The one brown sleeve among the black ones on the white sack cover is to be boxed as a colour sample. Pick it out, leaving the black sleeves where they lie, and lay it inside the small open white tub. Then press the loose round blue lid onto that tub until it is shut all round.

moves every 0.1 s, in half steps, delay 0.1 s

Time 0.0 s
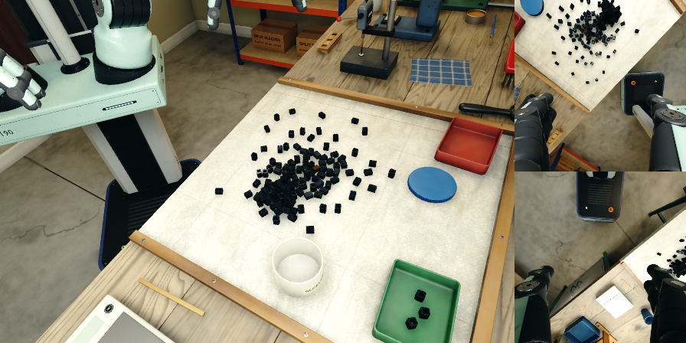C546 R382558355500600500598500521153t500408677i515590678m485590678e309483406 L490566427500600500402500479152t500592677i515409678m485409678e433474491

hold
L503504494t500496500i500504500m500504500
L506512486t500493500i500508500m500508500
L514524474500498500500t500490500i500510500m500510500
L521536461t500490500i500510500m500510500
L526544451500496500500t500491500i500510500m500510500
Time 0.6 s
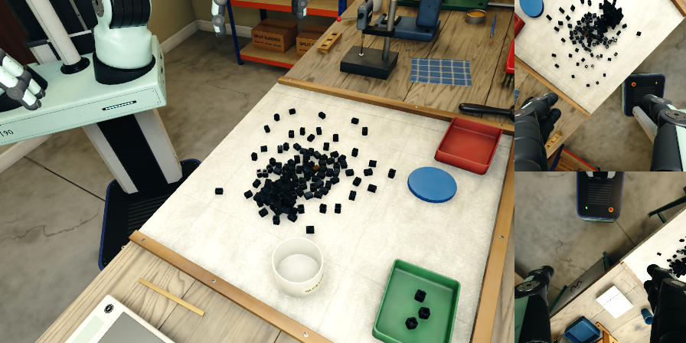C546 R382558355500600500598500521153t500408677i515590678m485590678e309483406 L492570423500600500402500478141t500583677i515419678m485419678e436475488

L529552443t500493500i500510500m500510500
L532556440499496499500t500494500i500510500m500510500
L530558442499496499500t500494500i500510500m500510500
L529558443499496499500t500493500i500511500m500511500
L529560446499496499500t500493500i500511500m500511500
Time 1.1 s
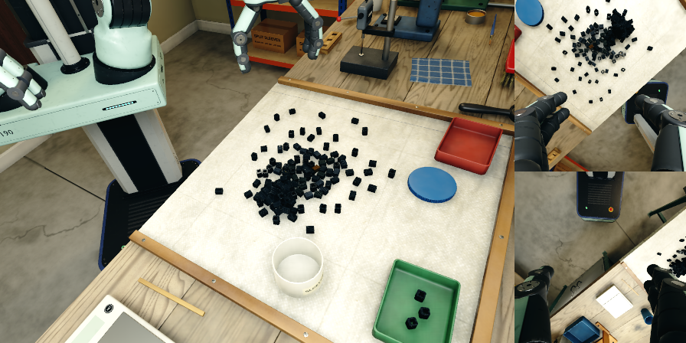C546 R382558355500600500598500521153t500408677i515590678m485590678e309483406 L500584408499600501403500475113t500571677i515435678m485435678e448479473

L527562447499496499500t500492500i500511500m500511500
L529564449t500492500i500511500m500511500
L527568450499498499500t500492500i500511500m500511500
L526570454t500491500i500505500m500505500
L523566460499498499500t500491500i500504500m500504500
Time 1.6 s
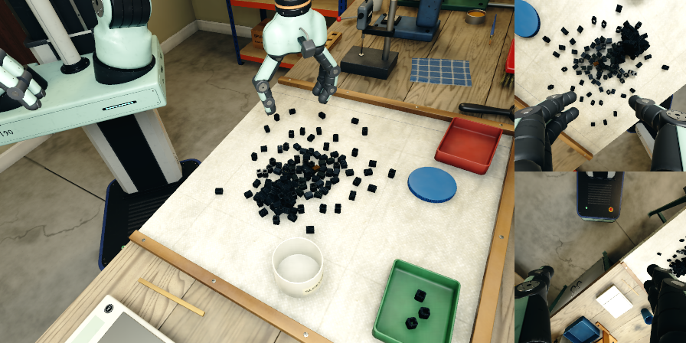C546 R382558355500600500598500521153t500408677i515590678m485590678e309483406 L507602394499600501404500472084t500559677i515452678m485452678e459489457

L518560467t500491500
L512546475497498500500t500501500i500502500m500502500
L508532482t500499499i500504499m500504499
L505518490t500498500i500501500m500501500
Lt500495500
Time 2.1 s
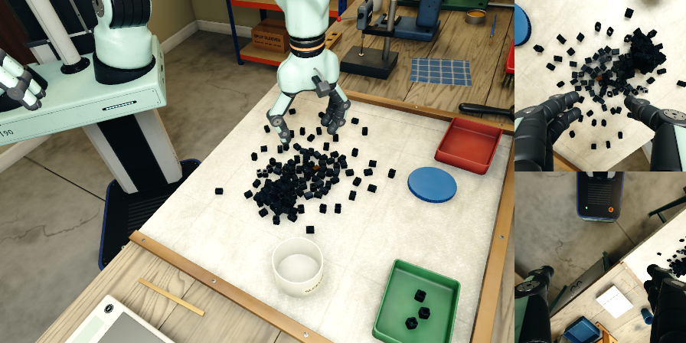C546 R382558355500600500598500521153t500408677i515590678m485590678e309483406 L511615386499600500404499471074t500552677i515456678m485456678e466498447

Lt500499500
Lt500496499i500503499m500503499
Lt500498500i500499500m500499500
L511502498502500493500i500499500m500499500
L526504495505500485500
L544510492508500473500
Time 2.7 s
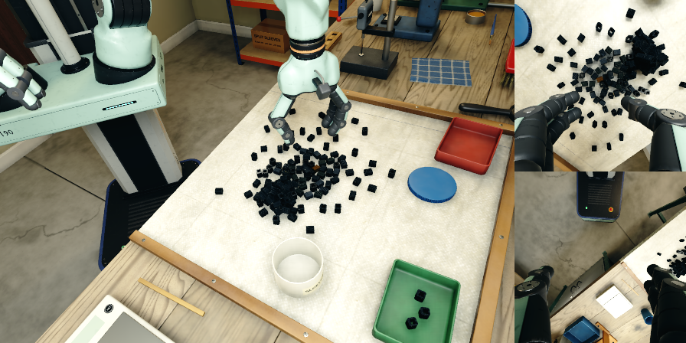C546 R382558355500600500598500521153t500408677i515590678m485590678e310483406 L512615386501600500404501471069t500547677i515455678m485455678e466498446

L560516491513498461500
L556524489511500465500
L540530490506500480500
L524534497
L511536500500500497500e513518491
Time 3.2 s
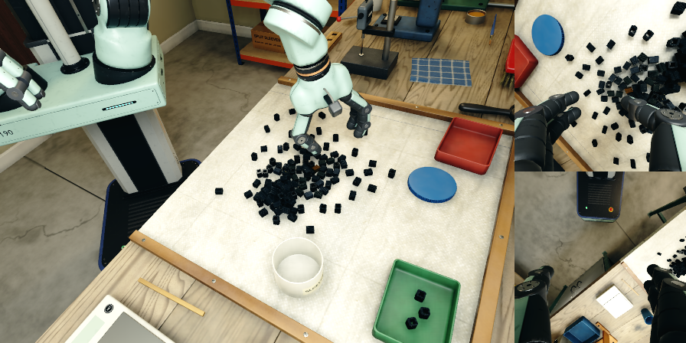C546 R382558355500600500598500521153t500408677i515590678m485590678e310483406 L525621384525596508408526472070t500547677i515455678m485455678e464502436

L501532501
L500526500
L500518500
L503508503
L504502504
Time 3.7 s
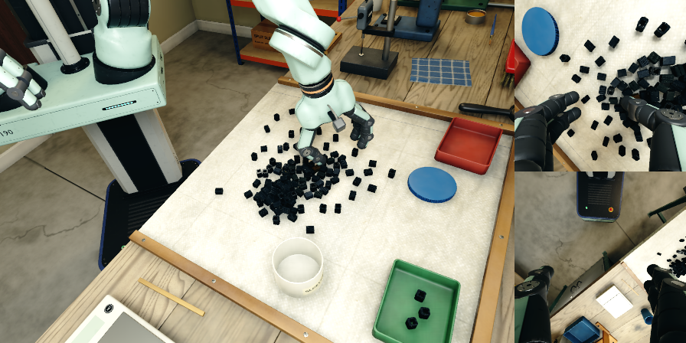C546 R382558355500600500598500521153t500408677i515590678m485590678e310483406 L527628384526596508408527472069t500547677i515455678m485455678e466506433

L504500504
L507502504
L510506507
L511506509
L511504509
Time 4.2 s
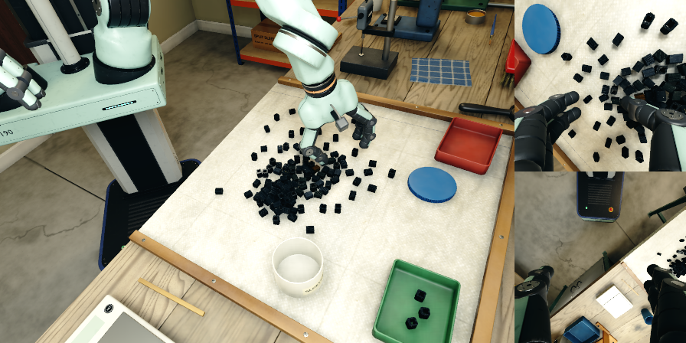C546 R382558355500600500598500521153t500408677i515590678m485590678e310483406 L529629385526596508408527472069t500547677i515455678m485455678e467506434

L510492507
L504478504
L495466494
L484460480
L478470471
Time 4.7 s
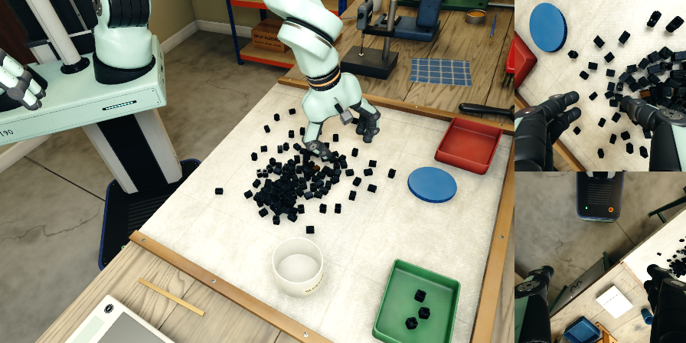C546 R382558355500600500598500521153t500408677i515590678m485590678e310483406 L530626386526596508408527472069t500547677i515455678m485455678e467505435

L477490470
L484512480
L493524490
L499528499
L501526501
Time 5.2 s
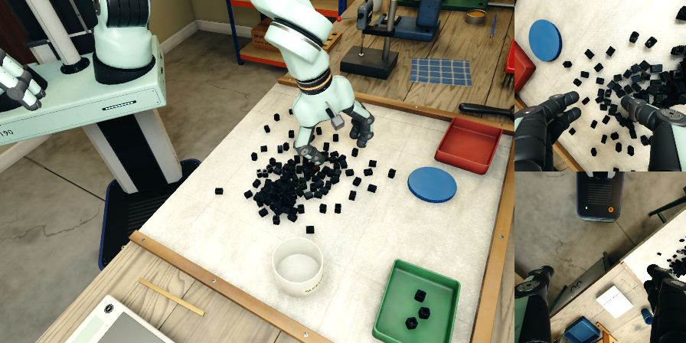C546 R382558355500600500598500521153t500408677i515590678m485590678e310483406 L525624380526596508408528472069t500547677i515455678m485455678e465505432

L503518500
L501508499
L502506496t500501500
L503506494
L506508492t500502500
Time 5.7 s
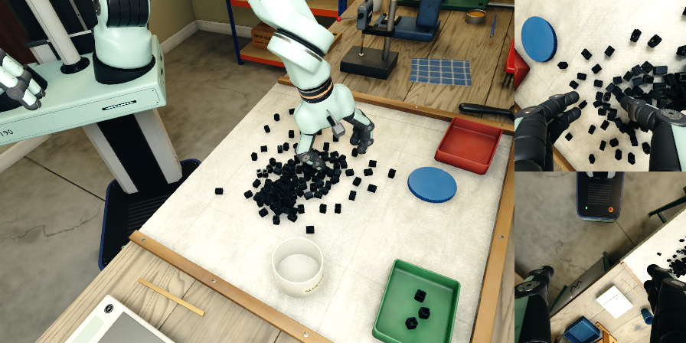C546 R382558355500600500598500521153t500408677i515590678m485590678e310483406 L526628380526596508408527472068t500545677i515455678m485455678e466507431

L507510490t500503500
L509506486
L510502488t500501500
L513500491t500499500
L517498498t500499500
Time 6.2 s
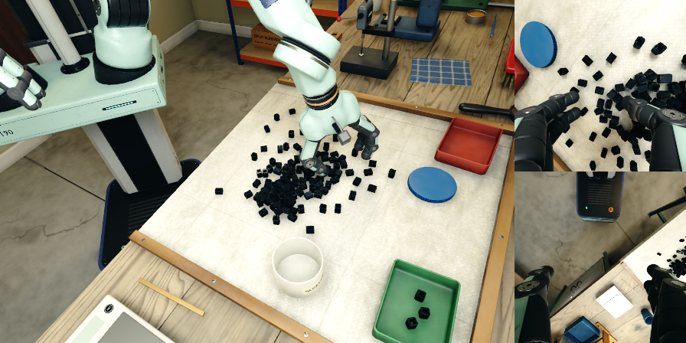C546 R382558355500600500598500521153t500408677i515590678m485590678e310483406 L528630377526596508408527472070t500548676i515455678m485455678e467510428

L518500505
L517500512
L511492512
L505476506
L490466504
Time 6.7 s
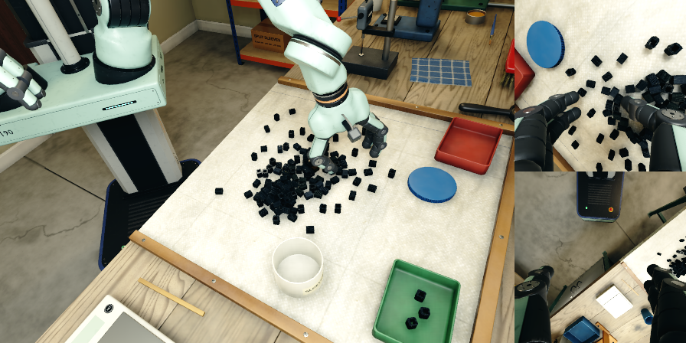C546 R382558355500600500598500521153t500408677i515590678m485590678e310483406 L532629378526596508408527472070t500547676i515455678m485455678e468511429

L471460508
L457470513
L456488514
L467502509e491486511
L486504505
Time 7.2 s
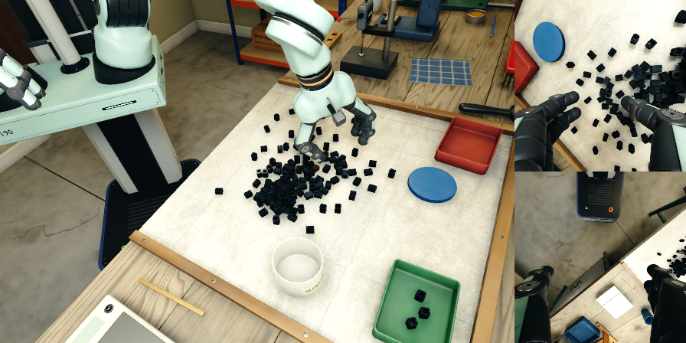C546 R382558355500600500598500521153t500408677i515590678m485590678e310483406 L525622381527596508408528472070t500547676i515455678m485455678e463503433

L497502503
hold
hold
L500508500
L499522499
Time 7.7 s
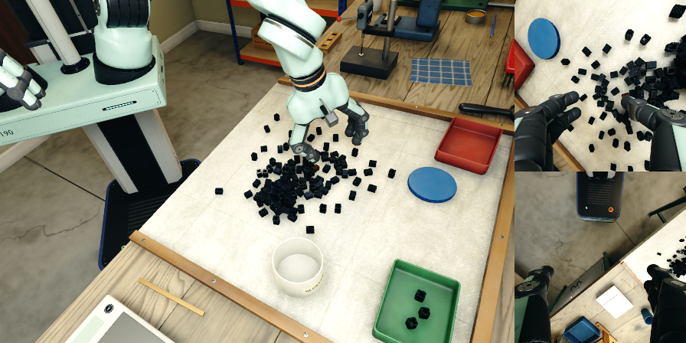C546 R382558355500600500598500521153t500408677i515590678m485590678e310483406 L523623381526596508408528472070t500547676i515455678m485455678e463503434

L499528499
L500526500
L500518500
L499508499
L493506496
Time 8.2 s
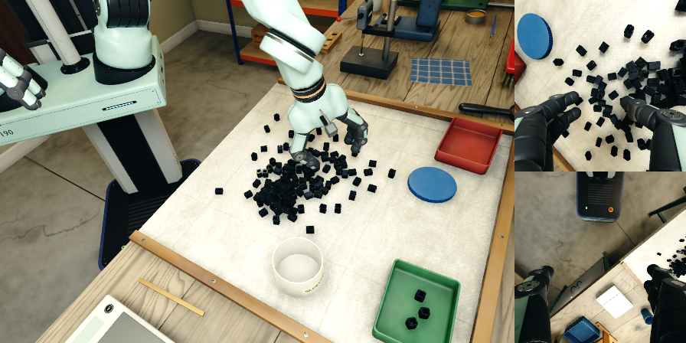C546 R382558355500600500598500521153t500408677i515590678m485590678e310483406 L523628381526596508408527472068t500545676i515455678m485455678e465505432

L489506491t500502501
L486508488t500504501
L486512491
L488512493t500506501
L489512494
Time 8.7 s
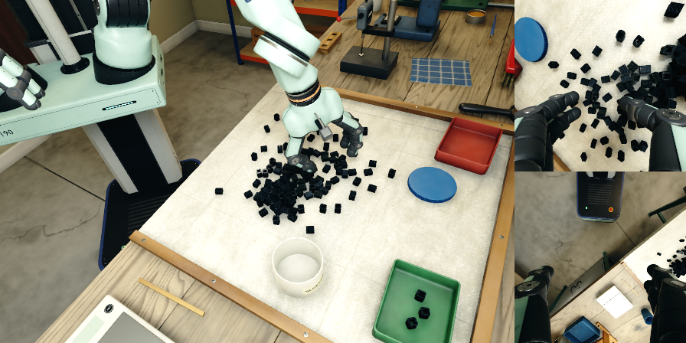C546 R382558355500600500598500521153t500408677i515590678m485590678e310483406 L520628379526596508408527472067t500545676i515455678m485455678e464505431

L493502496t500506501
L493488496
L494472497500502503500t500503500
L490458498498504510500t500498500
L490464498495508521500
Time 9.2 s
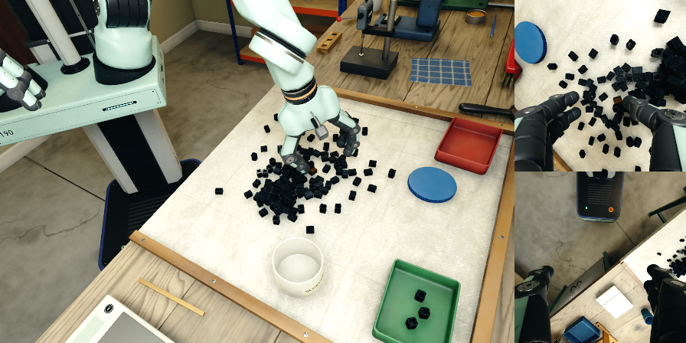C546 R382558355500600500598500521153t500408677i515590678m485590678e310484406 L518625378524597507407525472072t500550677i515455678m485455678e463504431

R500500500 L487480498493514531500
L489492500492514532500
L490496498493510525500
L493498498495506515500
hold
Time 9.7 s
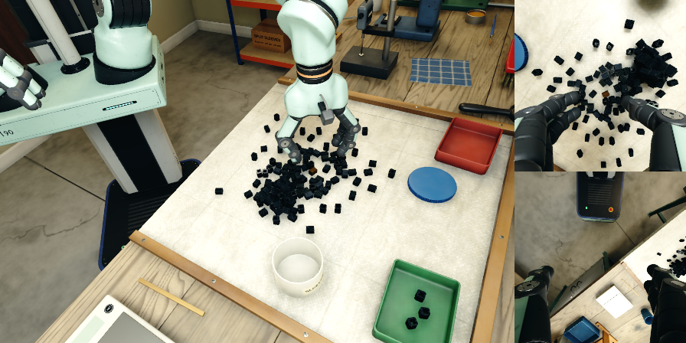C546 R382558355500600500598500521153t500408677i515590678m485590678e309483406 L514621377502600501402502481070t500548677i515455678m485455678e469505438

hold
hold
L511496500503494492500
L524494502506486480500
L531494504510478469500
L535498505510472464500
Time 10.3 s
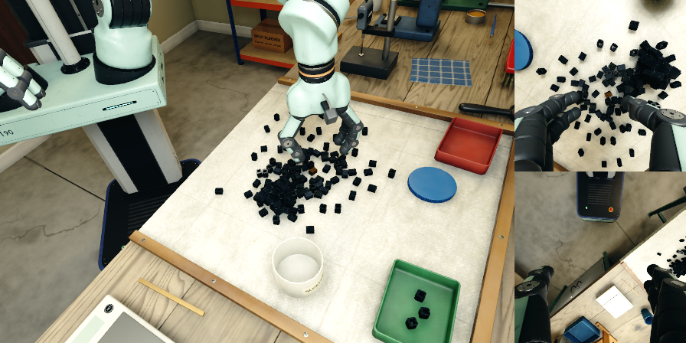C546 R382558355500600500598500521153t500408677i515590678m485590678e310483406 L517620377507600502403507477070t500548677i515455678m485455678e468505437

L531508504507480472500
L525520504505490485500
L515530502502496493500
L506532500
L499532501e512516492
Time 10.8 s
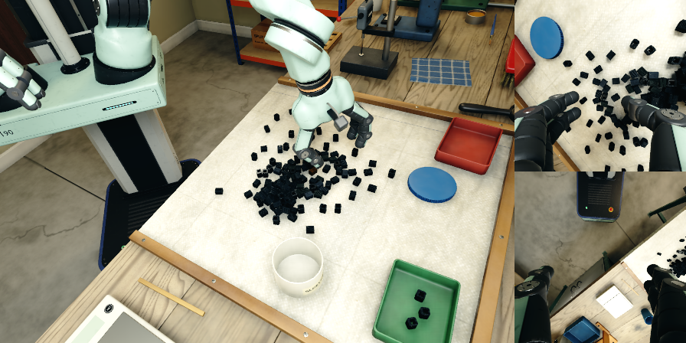C546 R382558355500600500598500521153t500408677i515590678m485590678e309483406 L525624379525596510411527464070t500548677i515455678m485455678e464506430

L499528501e511514495
L501516499500500500500
L503506497
L503500494
L504500496
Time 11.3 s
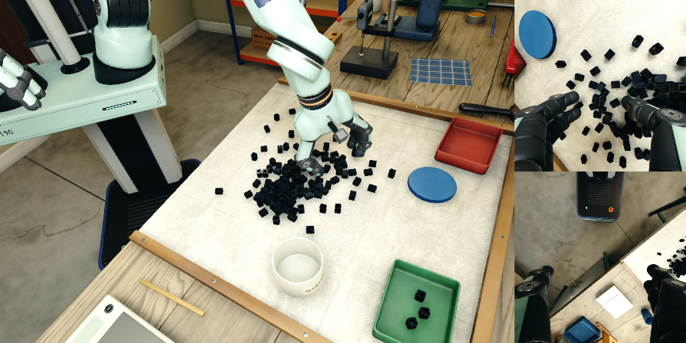C546 R382558355500600500598500521153t500408677i515590678m485590678e309483406 L525629378525596510411527464070t500548677i515455678m485455678e465509429

L509502492
L512502489
L509488492
L500474497
L484462504
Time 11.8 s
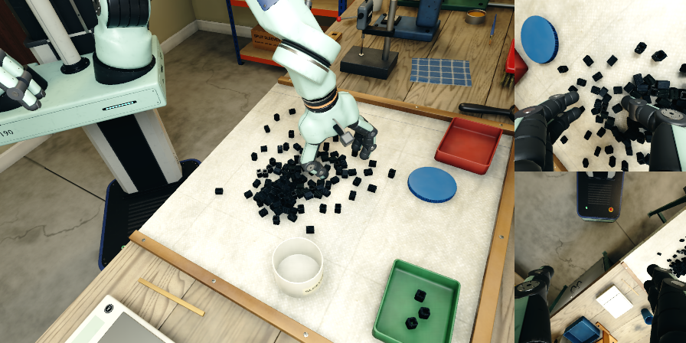C546 R382559355500600500598500521153t500408677i515590678m485590678e309483406 L527629376525596510411527464070t500548677i515455678m485455678e466510427

L469462510
L461478511
L463498510
L477516505
L492528500
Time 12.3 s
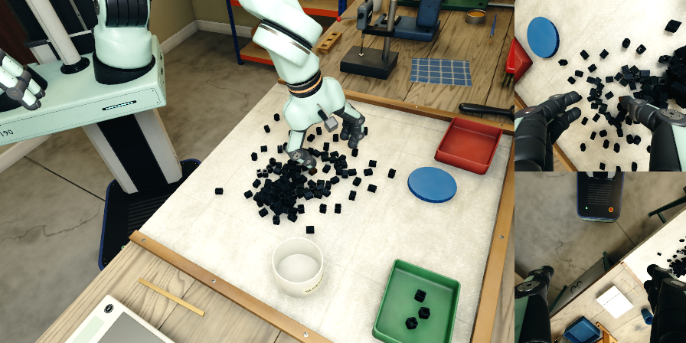C546 R382558355500600500598500521153t500408677i515590678m485590678e310483406 L520623378526596510411527464070t500548677i515455678m485455678e462503431

L500534500
L500530500
L499516499
L497506497
L496500496
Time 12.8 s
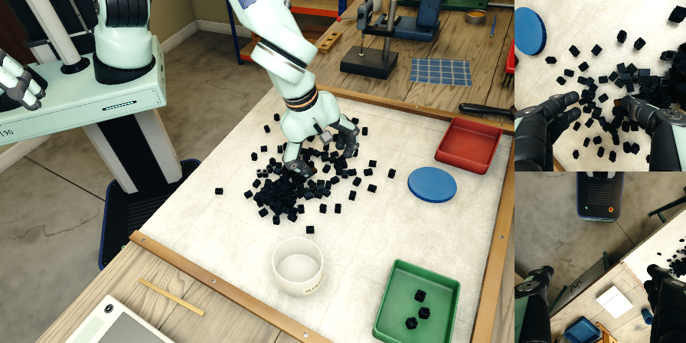C546 R382558355500600500598500521153t500408677i515590678m485590678e309483406 L519630378525596510411527464070t500548677i515455678m485455678e463506428

L495500494
L496500496
hold
L496502498
L493498496
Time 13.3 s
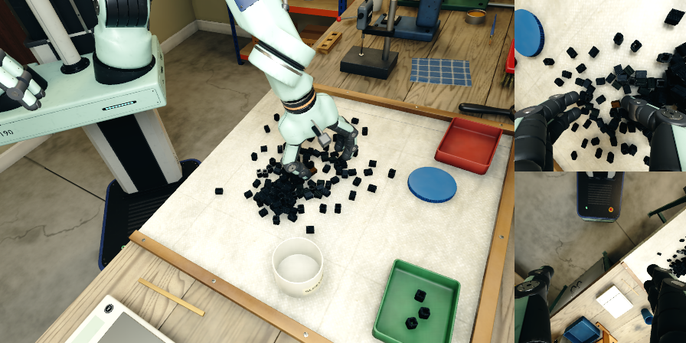C546 R382558355500600500598500521153t500408677i515590678m485590678e309483406 L518630377525596510411527464070t500548677i515455678m485455678e462506428

L495486494
L497472497
L494462500498502507500
L490462498495504515500
L490472498491506525500
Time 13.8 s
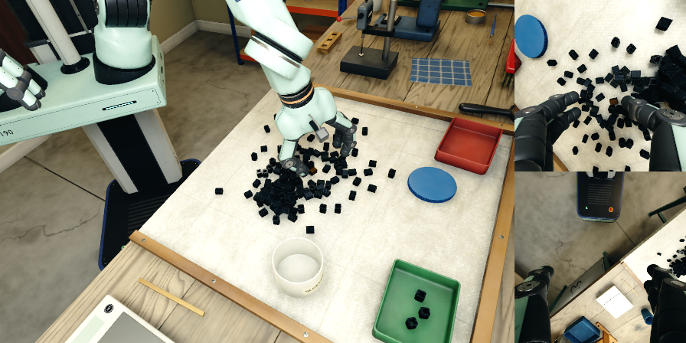C546 R382558355500600500598500521153t500408677i515590678m485590678e309483406 L516625376524597509410526464070t500548677i515455678m485455678e461504430

L489486500489510532500
L490494498489508529500
L492498497492506521500
L493498498
L497500500498500504500
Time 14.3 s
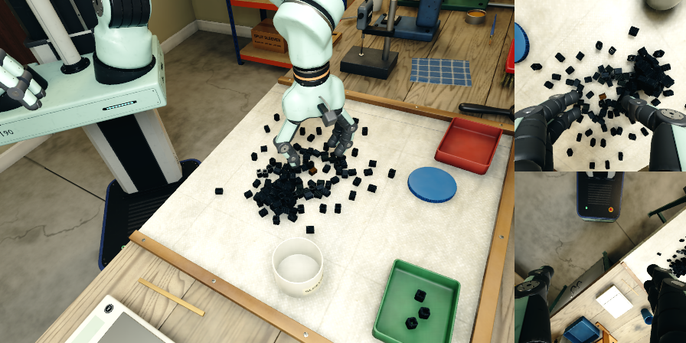C546 R382558355500600500598500521153t500408677i515590678m485590678e309483406 L513621376502600501405502469070t500548677i515455678m485455678e468505437

L500500500499500501500
L501500501
Lt500498500i500502500m500502500
L499504501500502500500t500495500i500505500m500505500
L500510500500504500500t500491500i500509500m500509500
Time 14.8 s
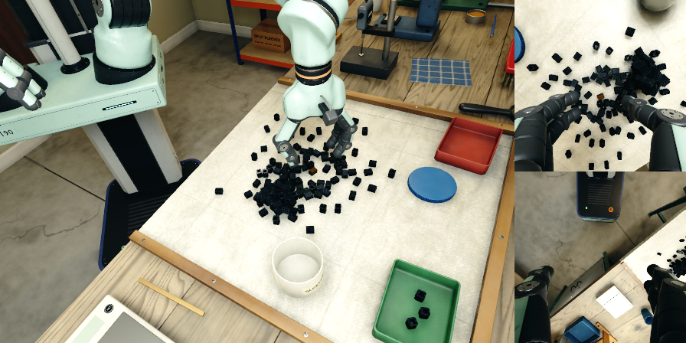C546 R382558355500600500598500521153t500408677i515590678m485590678e309483406 L513621376500600500405500470070t500547677i515455678m485455678e469505438

L500512500500506500500t500489500i500511500m500511500
L500510500500506500500t500489500i500511500m500511500
L499510501500506500500t500489500i500511500m500511500
L499512501t500489500i500511500m500511500
L499512501500504500500t500489500i500511500m500511500
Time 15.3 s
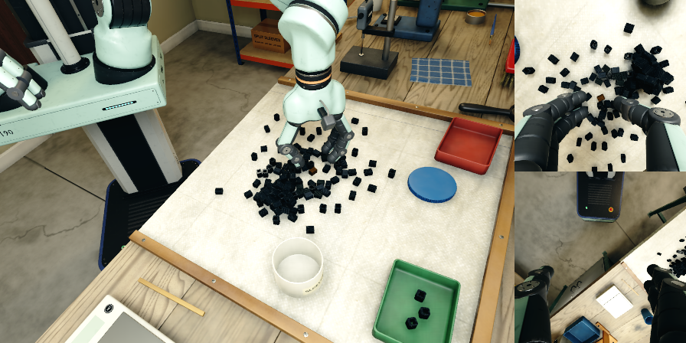C546 R382558355500600500598500521153t500408677i515590678m485590678e309483406 L513623376500600500403500475040t500532677i515470678m485470678e469506437

L500510500500506500500t500494500i500505500m500505500
L499510499500506500500i500501500m500501500
L499510499500506500500t500496498i500503499m500503499
L500510500500506500500t500498500i500502500m500502500
L500510500t500497499
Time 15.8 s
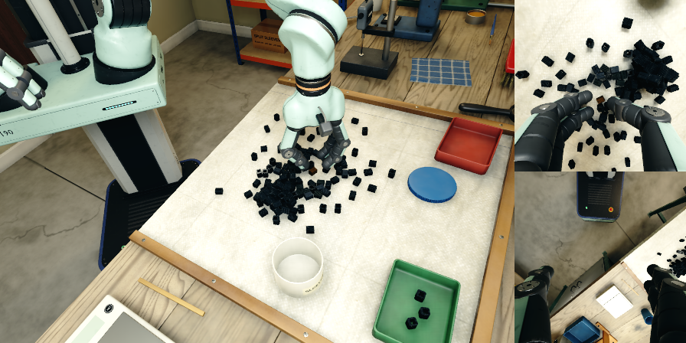C546 R382558355500600500598500521153t500408677i515590678m485590678e309483406 L512627376500600500402500479021t500522677i515478678m485478678e470508437

L499510501500502500500t500495499i500503499m500503499
L499510501t500500501i500501500m500501500
L500510500t500502501
L500512500e508508503
L500512500t500501500
